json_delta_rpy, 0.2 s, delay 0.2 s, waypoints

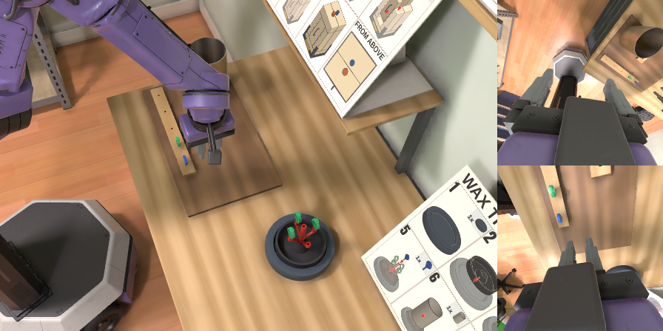R 355 -447 122, 5 12 -99, 92 -40 0, 22. L 462 -51 309, 0 0 -100, 0 -100 0, 94. Base. Camera -30 -946 1010, 39 39 -84, 71 -71 0

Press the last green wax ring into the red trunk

{"right": {"position": {"x": 1.4, "y": 96.1, "z": -32.8}, "rotation": {"roll": 0.5, "pitch": -0.1, "yaw": 0.1}}, "left": {"position": {"x": -0.3, "y": -0.2, "z": 0.0}}, "base": {"forward": 0.9, "left": 0.0, "turn_left": 0.0}}
